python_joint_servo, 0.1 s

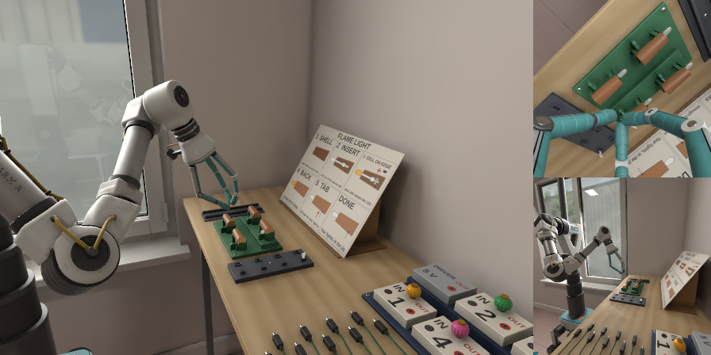R joints 33 22 -43 128 21 -113 35, 558 -100 137, 46 2 -89, 84 30 44, 4, tips 0 -14 200, 6 3 198, -5 2 197. Torso joints 362. Base. Camera 348 -911 492, 34 88 -33, 94 -35 0
arm.servo_j([0.582, 0.385, -0.748, 2.230, 0.373, -1.973, 0.618])
arm.gripper.move(0.004)
arm.move_thumb(0.000, -0.014, 0.200)
arm.move_index(0.006, 0.003, 0.198)
arm.move_middle(-0.005, 0.002, 0.197)
torso.move(0.362)
base.move(0.000, 0.000, 0.000)

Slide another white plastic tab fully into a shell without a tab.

arm.servo_j([0.532, 0.432, -0.773, 2.216, 0.397, -1.920, 0.874])
arm.gripper.move(0.000)
arm.move_index(0.001, 0.002, 0.196)
arm.move_middle(-0.001, 0.001, 0.196)
